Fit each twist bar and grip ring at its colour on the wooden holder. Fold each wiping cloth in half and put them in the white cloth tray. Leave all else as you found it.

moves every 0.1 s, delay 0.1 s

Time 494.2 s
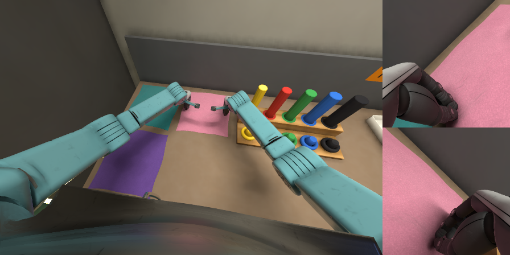C558 R542650368500600500516500599003t516540622i520552624m504566625e566591277 L491650377500600500484500401000t515456625i521446627m504445625e442587297 E509557

Rt500504499i500496499 Lt501491496i499509497m500503499
Rm500498500 Li499510496
R500500500t500504499 Lt501491497m500502499
hold
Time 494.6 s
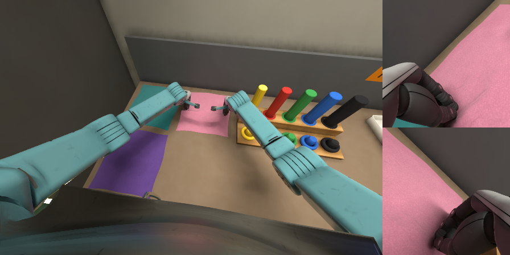C558 R542650368500600500516500599001t515541623i521552625m504564625e566591277 L491650377500600500484500401000t514455624i521447626m504447625e442587297 E509557

Rt501504499 Lt502492497i499509497
R501498499t500497500i500503500m500504500 L500499499t501501500i499501500m500495501
R501496498t500481502i500514501m500514501 L500498498t501519502i500489501m500480502
R501496499t500469502i501532501m500520501 L500497499t501531501i500471500m499469502
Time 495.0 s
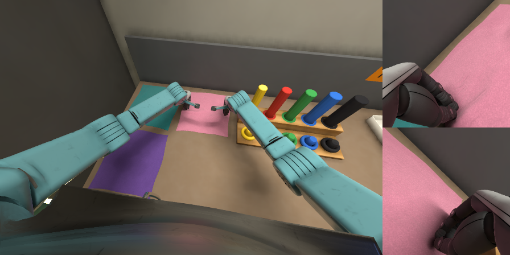C558 R542650368500600500516500599004t515540623i521553625m504565625e566591277 L491650376500600500484500401000t514456624i521447626m504444625e442587297 E509557

R500498500t500471501i500528501m500517500 Lt501532500i500470499m500476500
Ri500520500m500511500 L500500500t500529498i499480499m501485499
Ri500508499 Lt500513499i499490499
Rm500502500 Lt500504499i500496499
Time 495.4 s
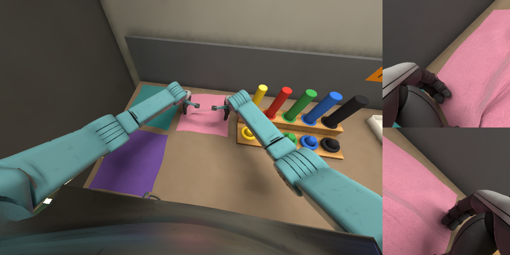C558 R542649368500600500516500599059t515510624i521583626m504584625e567591277 L491649376500600500484500401059t515491625i521418626m504416626e441587297 E509557

Lt500499500
hold
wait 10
R500501500
R500502500 L500502500
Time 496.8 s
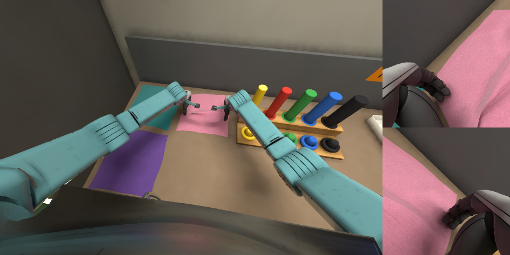C558 R542649368500600500516500599062t515508624i521585625m504585625e567591277 L491650376500600500484500401062t515492624i521415625m504415626e441587297 E509557

R500504500 L500504500
R500504500 L500504500
R500504500 L500504500
R500504500 L500505500t500499500
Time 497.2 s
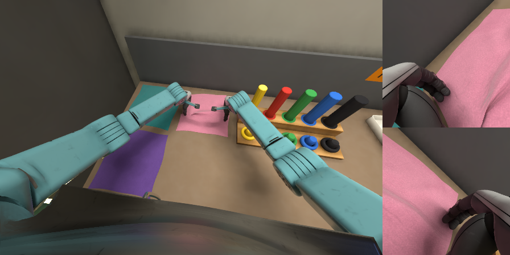C558 R542650368500600500516500599062t515508624i521585625m504586625e566591277 L491650376500600500484500401063t515493624i521415625m504415625e442587297 E509557

R500505500
R500506500 Lm500499500
Lt500498500
R500505499
Rt500502500
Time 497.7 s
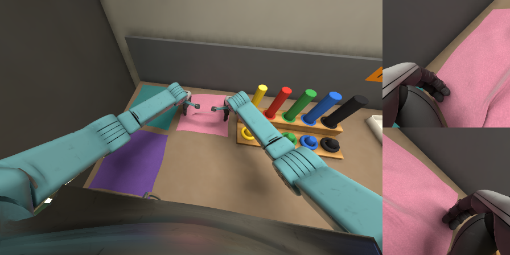C558 R542651369500600501516499599063t515507624i521585625m504585625e566591278 L491650377500600500484500401063t515493624i521415625m504415625e442587297 E509557

hold
Rm501501501 Lt500497500
Rt501502501
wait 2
Rt501502500 Lt501497500
Rt500504500i500494500m501495500 Lt501493500i500506500m500505500
R500505499t500510500i500489500m500489500 Lt500488500i500511500m500510500
Rt500511500i500488500m500488500 Lt500487500i500512500m500512500
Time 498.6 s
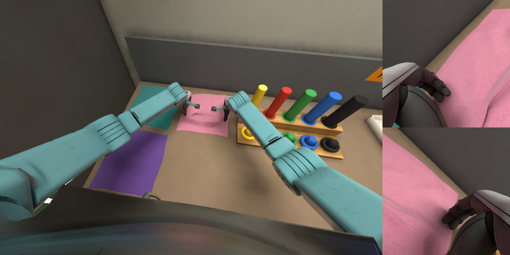C558 R542650369500600501516499599061t515508625i521583625m504584625e566591278 L492650377500600500484500401060t515492624i521418625m504415625e442587297 E509557

Ri500488500m500495500 Lt500499500i500512500m500512500
R501505500t501497499i500488500m500504499 Li500512500m500512500
Ri500488500 Li500511500m500512500
Rt501505500i500499500m500497500 Li500505500m500512500
